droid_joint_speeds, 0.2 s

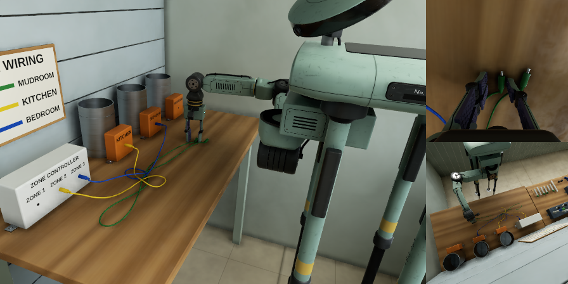R joints 89 101 -90 96 101 -89 88, 627 -344 860, 0 0 -100, -99 -16 0, 36. Torso joints 618. Base. Camera 157 811 1432, 28 -86 -43, -94 -33 5

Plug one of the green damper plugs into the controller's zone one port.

[-0.01, -0.02, -0.02, -0.01, -0.02, 0.01, 0.00, 0.70, 0.000, 0.000, 0.000, 0.00]
